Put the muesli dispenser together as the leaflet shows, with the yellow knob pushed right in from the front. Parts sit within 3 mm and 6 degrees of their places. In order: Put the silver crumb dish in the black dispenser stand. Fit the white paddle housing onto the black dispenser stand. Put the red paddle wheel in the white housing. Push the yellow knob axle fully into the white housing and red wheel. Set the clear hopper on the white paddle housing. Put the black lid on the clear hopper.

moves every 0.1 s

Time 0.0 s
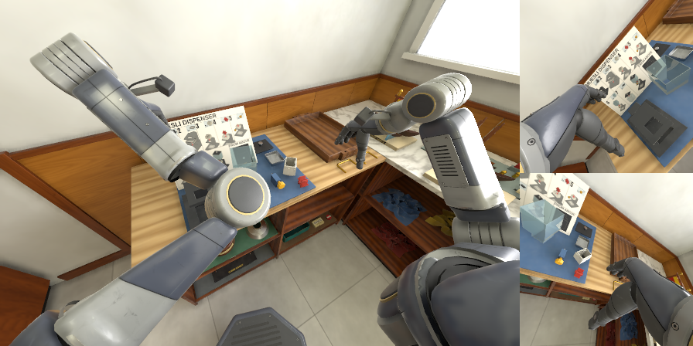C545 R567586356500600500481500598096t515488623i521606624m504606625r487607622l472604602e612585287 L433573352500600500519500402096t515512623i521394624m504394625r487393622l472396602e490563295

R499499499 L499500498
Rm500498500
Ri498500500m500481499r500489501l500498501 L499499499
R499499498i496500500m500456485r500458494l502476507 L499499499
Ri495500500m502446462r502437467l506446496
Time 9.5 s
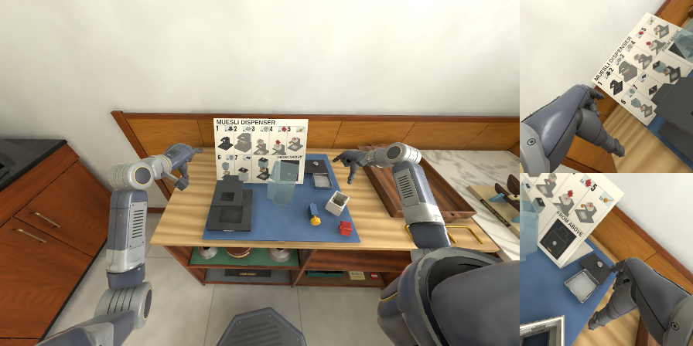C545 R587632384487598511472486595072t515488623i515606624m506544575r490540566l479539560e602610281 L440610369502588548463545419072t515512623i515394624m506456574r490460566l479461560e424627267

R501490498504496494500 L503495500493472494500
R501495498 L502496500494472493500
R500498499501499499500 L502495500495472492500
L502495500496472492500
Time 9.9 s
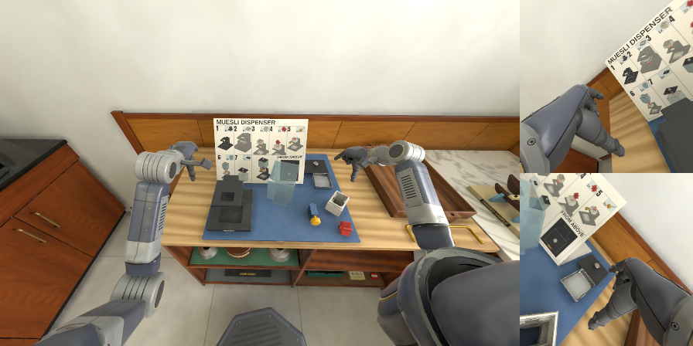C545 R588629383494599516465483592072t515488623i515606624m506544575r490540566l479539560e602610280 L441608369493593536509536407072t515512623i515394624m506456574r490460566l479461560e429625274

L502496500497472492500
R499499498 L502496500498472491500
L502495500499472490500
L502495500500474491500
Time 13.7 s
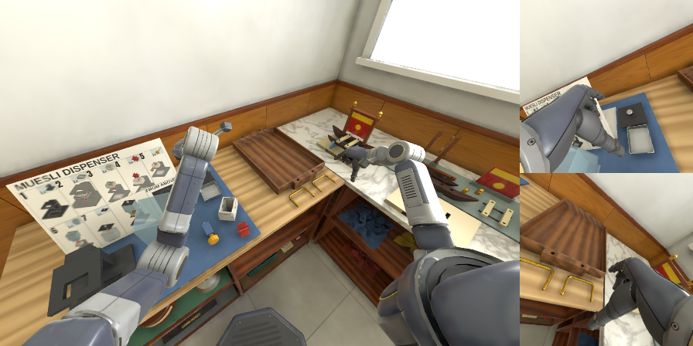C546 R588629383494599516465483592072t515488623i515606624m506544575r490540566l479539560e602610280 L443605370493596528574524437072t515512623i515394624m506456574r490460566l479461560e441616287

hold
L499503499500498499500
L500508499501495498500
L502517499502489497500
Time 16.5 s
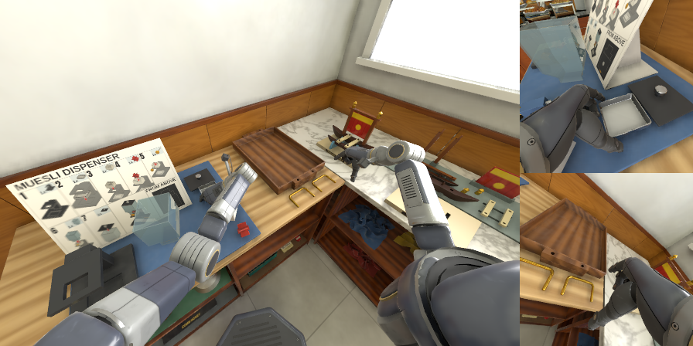C546 R588629383494599516465483592072t515488623i515606624m506544575r490540566l479539560e602610280 L447658370474587543584499554063t515506624i515400625m506456574r490460566l479461560e461612289

hold
hold
hold
Lt500490500i500510500
Lt500487500i500513500
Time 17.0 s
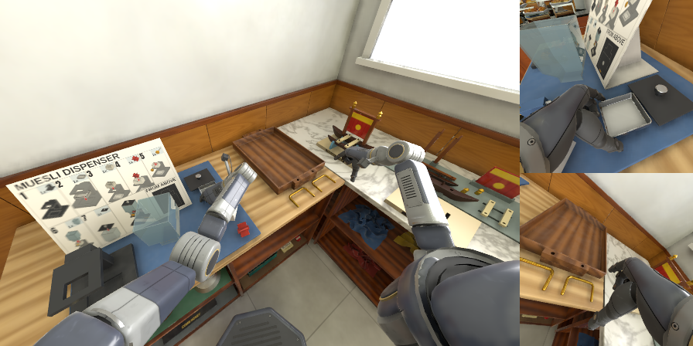C545 R588629383494599516465483592072t515488623i515606624m506544575r490540566l479539560e602610280 L447658370474587542584499554059t515504624i515403626m506456574r490460566l479461560e461611289

Lt500491500i500508500
Lt500493501i500506501m500500499r500500499l500500499
Lt501482501i501517502m500500497r500500497l500500497
Lt501471499i501529500
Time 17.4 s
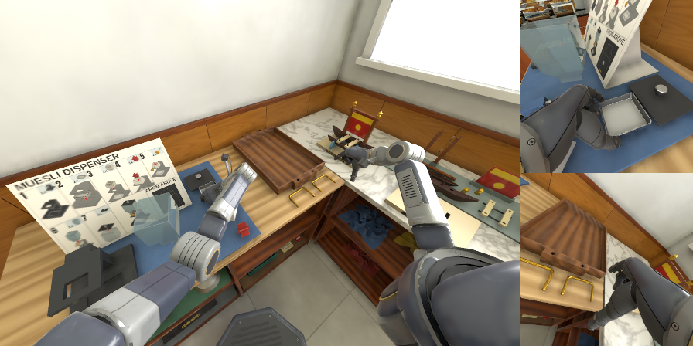C545 R588629383494599516465483592072t515488623i515606624m506544575r490540566l479539560e602610280 L447658370474587542584499554051t515498624i515407625m506456574r490460566l479461559e461611289

Li502529499m500500497r500500497l501500497
Lt501470498i502530498m500500497r500500497
Lm500500497r500500497l501499498
Lm500500497r500500497l500500498
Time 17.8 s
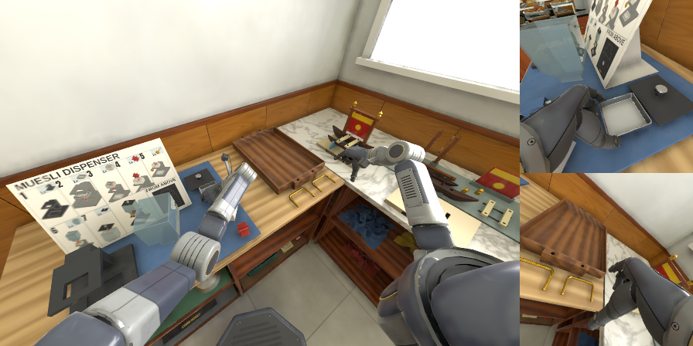C545 R588629383494599516465483592072t515488623i515606624m506544575r490540566l479539560e602610280 L447658370474587542584499554050t515497625i516409626m506456568r490460560l479460554e461611289

hold
L499500498m500500497r500499497l500500498
L499499498
L499493498500501501500t502470498m500500497l500499498
L500483498501503501500r499499499
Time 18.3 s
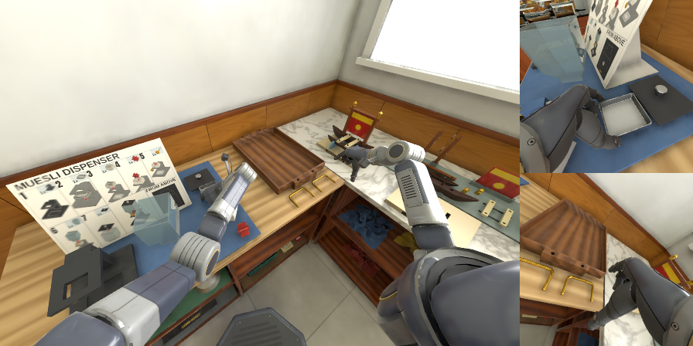C546 R588629383494599516465483592072t515488623i515606624m506544575r490540566l479539560e602610280 L447657370474587542585500553050t515497625i516409626m506456565r491459558l479460552e461612289

L500471498501508500500
L500462495501515500500m500499499r500499499l500499499
L499458493501521499500
L499458492500525499500
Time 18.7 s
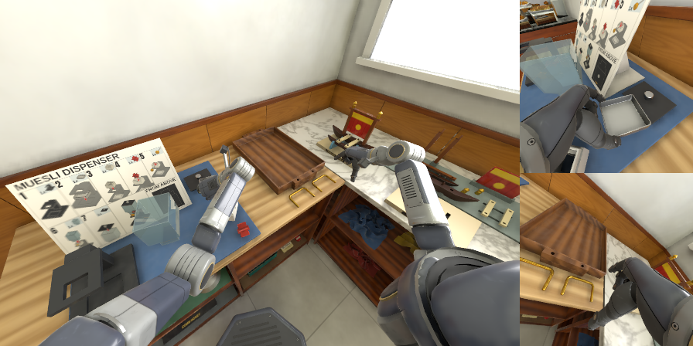C546 R588629383494599516465483592072t515488623i515606624m506544575r490540566l479539560e602610279 L448643369484587547594498534050t515497625i516409626m506455563r490458557l478459551e457619283

L500459492500526500500t503470498r499499499
L501461492500526500500
L502463491500527499500e484508492
L502463490500527499500
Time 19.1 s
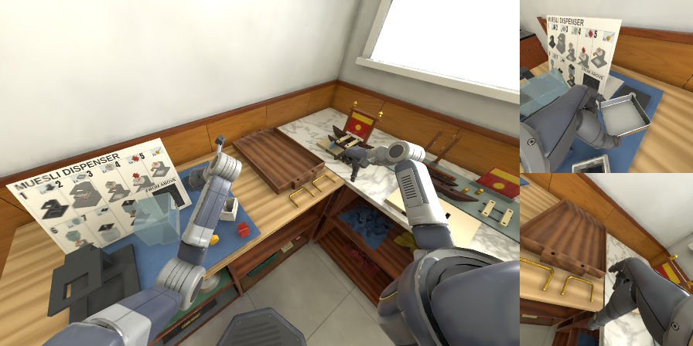C546 R588629383494599516465483592072t515488623i515606624m506544575r490540566l479539560e602610280 L449626366505587549600497495050t515497625i516409626m506455563r490458556l478458551e451624278

L501462490500527499500
L502461490500527499500
L503461490500524499500
L503463491500521499500
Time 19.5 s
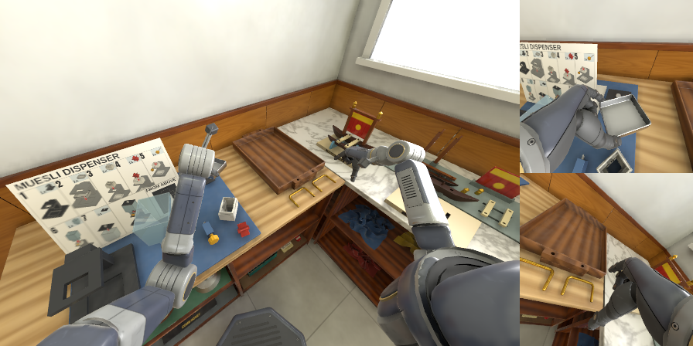C545 R588628383494599516465483592072t515488623i515606624m506544575r490540566l479539560e602610280 L451612362522587544592496461050t515498625i516409626m506455563r490458556l478458551e446623279

L501471493500516500500
L500483495500509500500
L500492497
L499497498500501499500
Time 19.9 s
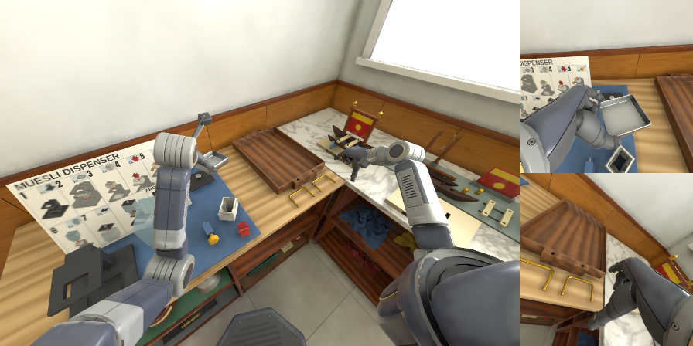C546 R588628383494599516465483592072t515488623i515606624m506544575r490540566l479539560e602610280 L453601360531587538583495444050t515498625i516409626m506455563r490458556l478458551e445620283

L499498499
L499499499
hold
hold
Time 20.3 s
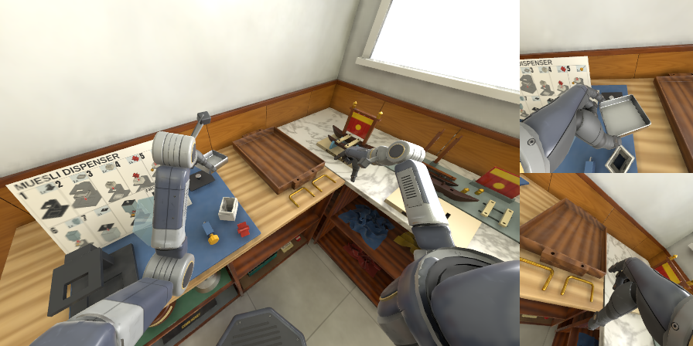C546 R588628383494599516465483592072t515488623i515606624m506544575r490540566l479539560e602610280 L453601360531587538582495443050t515498625i516409626m506455563r490458556l478458551e445620283

B498502503
B493510511
B486520523
B478530534
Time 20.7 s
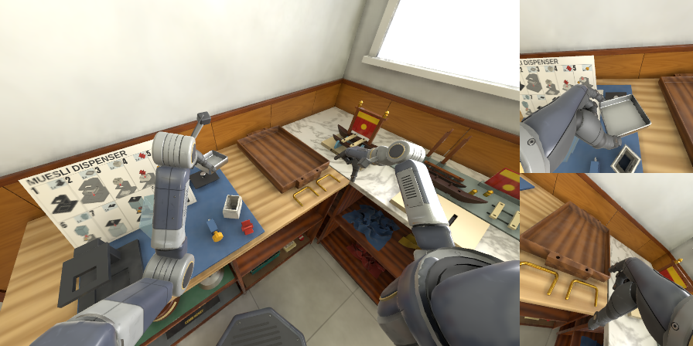C546 R587629383493599516465483592072t515488623i515606624m506544575r490540566l479539560e600610278 L452601359531587538582495443050t515498625i516409626m506455563r490458556l478458551e443620281

B472538544
B467545552
B463549557
B461550559
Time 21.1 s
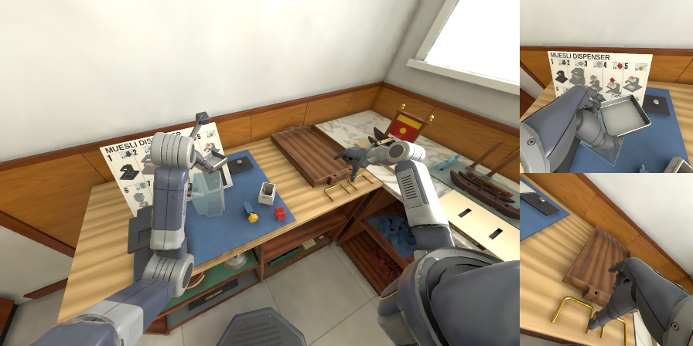C546 R588628383494599516465483592072t515488623i515606624m506544575r490540566l479539560e602610279 L452601359532587538582495444050t515498625i516409626m506455563r490458556l478458551e445620282

B462549559
B464547556
B467543551
B472536543
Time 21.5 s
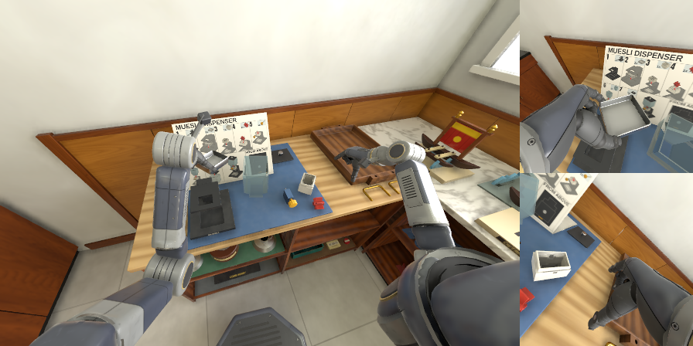C545 R589628383494599516465483592072t515488623i515606624m506544575r490540566l479539560e603610280 L453601360532587538582495443050t515498625i516409626m506455563r490458556l478458551e446620283

B479528534
B487519522
B494509510
hold
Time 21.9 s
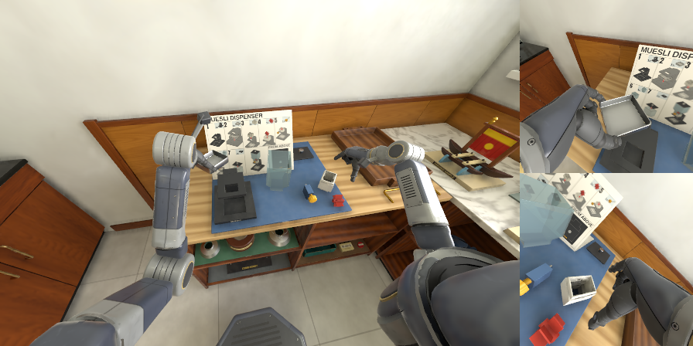C545 R589628384494599516465483592072t515488623i515606624m506544575r490540566l479539560e603610281 L453601360532587538582495443050t515498625i515409626m506455563r490458556l478458551e447620284

hold
hold
hold
hold
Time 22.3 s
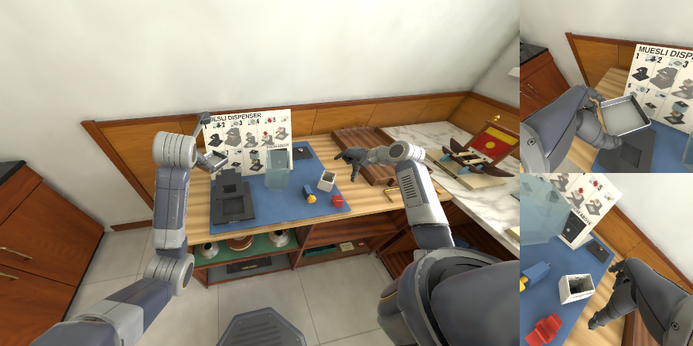C546 R588629383494599516465483592072t515488623i515606624m506544575r490540566l479539560e602610279 L453601359531587538582495443050t515498625i515409626m506455563r490458556l478458551e445620283

hold
hold
hold
hold
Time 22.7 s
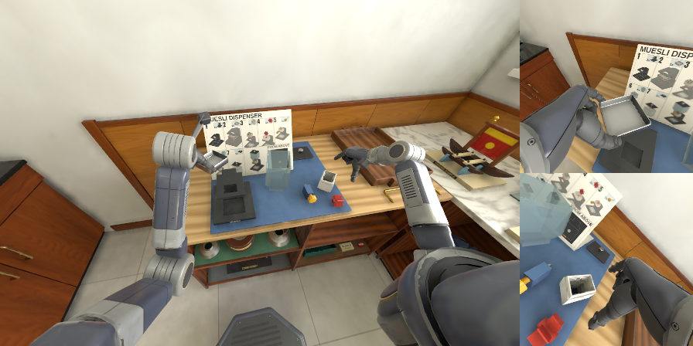C546 R588629383494599516465483592072t515488623i515606624m506544575r490540566l479539560e602610280 L453601360531587538582495443050t515498625i515409626m506455563r490458556l478458551e445620283

R495498497501499500500 L496501497500501500500
R489496493502498499500 L491505494500502500500
R476493487505494498500 L480512490500506499500
R464490481508489498500 L470520486500511499500
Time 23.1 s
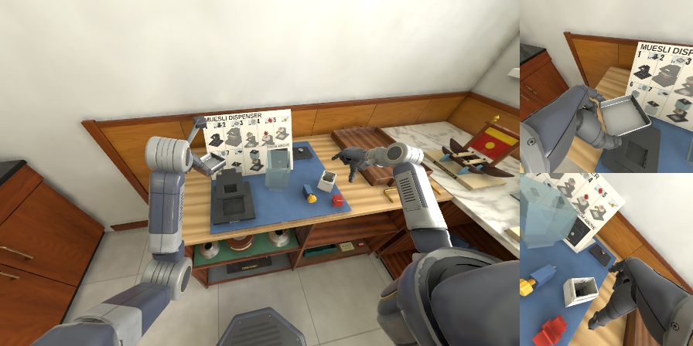C546 R583627381494598519461480590072t515488623i515606624m506544575r490540566l479539560e601612277 L449604358533587536580494440050t515498625i515409626m506455563r490458556l478458551e443623280

R453488476512485498500 L461529482501516499500
R447486473515482498500e486520479 L459536480501519498500
R445486472517480499500e484520479 L466542483500522498500t504469498i501529498r500499500
R446486472517479500500e481520481 L478547487500523498500
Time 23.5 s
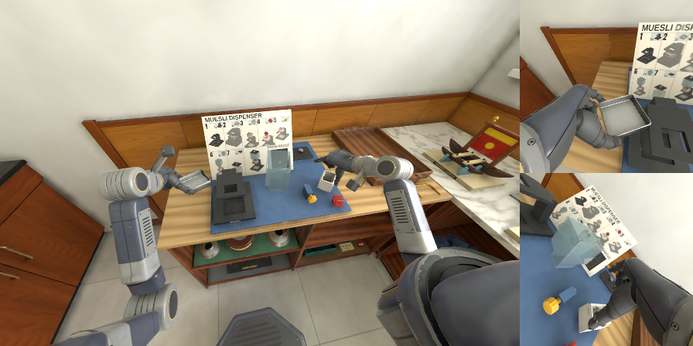C545 R565622373491593535442467574072t515488623i515606624m506544575r490540566l479539560e595621269 L435617351543586528564493423050t515498625i515409626m506455563r490458556l478458551e437632264

R447488473516479502500e478520483 L497549494500523499500
R447489474516481503500e476518485 L515548501499522499500t501470498
R446490474513483504500e475517487 L532541508499520499500
R447491474510486504500e476514490 L542533511500517499500
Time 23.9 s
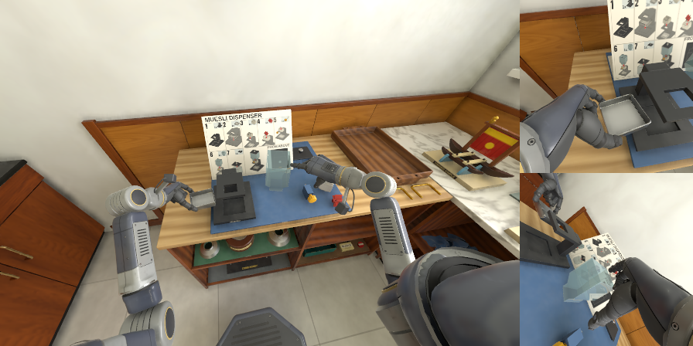C545 R538616361474581553425449541072t515488623i515606624m506544575r490540566l479539560e584629262 L439640350552585508531491405050t517497625i514409626m506455563r490457556l478458551e438635257

R451492476506491503500e479511493 L544524510500512500500
R459493479503496502500e483508496 L539517508500507500500
R473494486e489505498 L526508505500504500500
R486497492e495502500 L513503502t500470498
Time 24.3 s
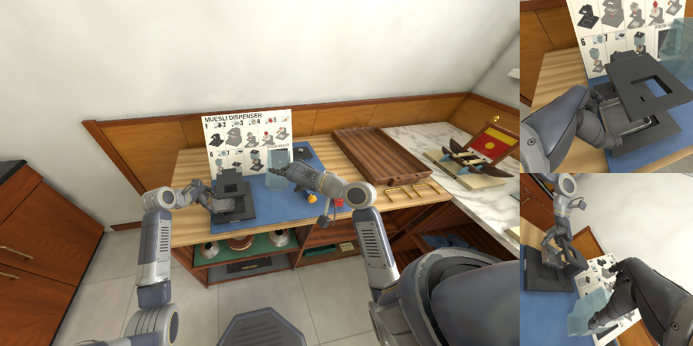C545 R520613352467576556423444531072t515488623i515606624m506544575r490540566l479539560e577633259 L455648354552585501518490402050t517497625i514409626m506455563r490457556l478458551e440635257

R494499496e499500501 L505500501
Re501500501
R500499499
hold
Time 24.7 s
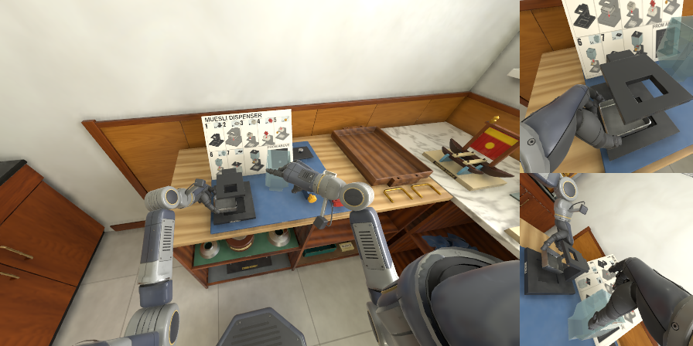C545 R518613352467576555423444531072t515488623i515606624m506544575r490540566l479539560e576633259 L456648354552585501517490402050t516497625i514409626m506455563r490457556l478458551e440635257

L500499499
hold
hold
L501499498502500500500t500470498i503529498
L502499498504500500500
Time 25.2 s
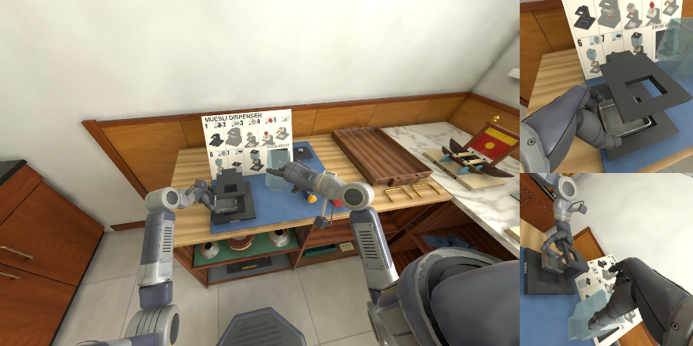C545 R518613352467576555423444531072t515488623i515606624m506544575r490540566l479539560e576633259 L457648354552585503518492402050t515497625i515409626m506455563r490457556l478458551e441635256

L507501499504500501500
L512502500
L515503501501500500500
L514504502
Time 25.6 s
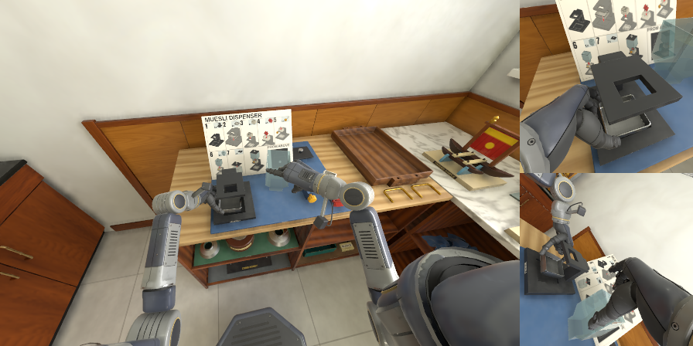C545 R518613352467576555423444531072t515488623i515606624m506544575r490540566l479539560e576633259 L462650355551586505518495402050t514497625i515409626m506455563r490457556l478458551e442636254

L510506501
L505507500
L502505500
L501502501t503470498
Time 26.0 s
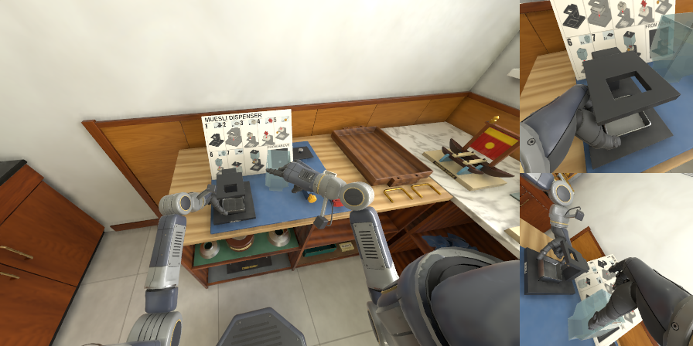C545 R518613352467576555423444531072t515488623i515606624m506544575r490540566l479539560e576633259 L464652356552586505518495402050t514497625i515409626m506455563r490457556l478458551e442636254

L501500501502500499500
L501501500503500498500
L500504499504500497500
L499505498505500497500
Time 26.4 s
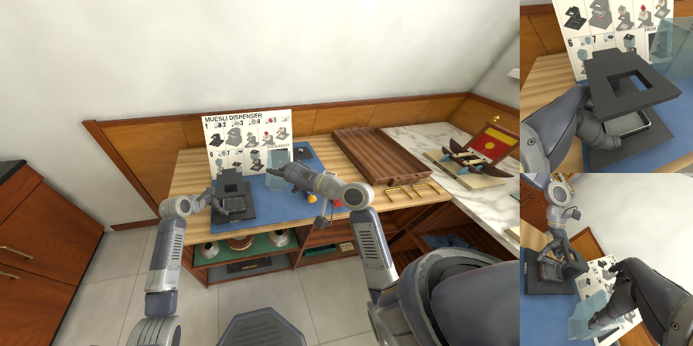C545 R519613352467576555423444531072t515488623i515606624m506544575r490540566l479539560e576633259 L464654356554584509518499402050t514498625i515409626m506455563r490457556l478458551e443636252

L499504497505500497500
L500502498503500498500
L500501499
L500500499
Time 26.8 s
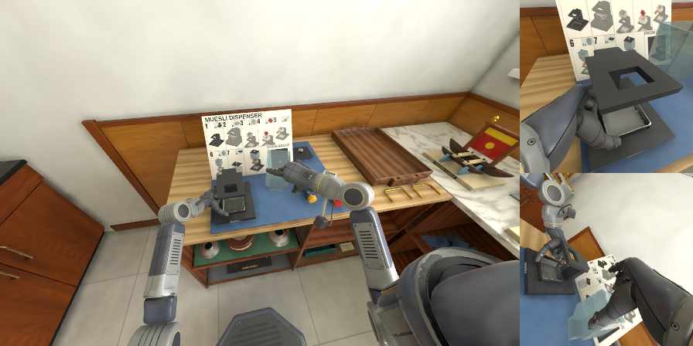C545 R518613352467576555423444531072t515488623i515606624m506544575r490540566l479539560e576633259 L464655356556582512518502402050t514497625i515409626m506455563r490457556l478458551e443637249

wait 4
L501499499
hold
hold
L501500499t502485500i501515500
L501501499t500501500i500501500
Lt500502500i500499500
L500500499t500502500i500498500
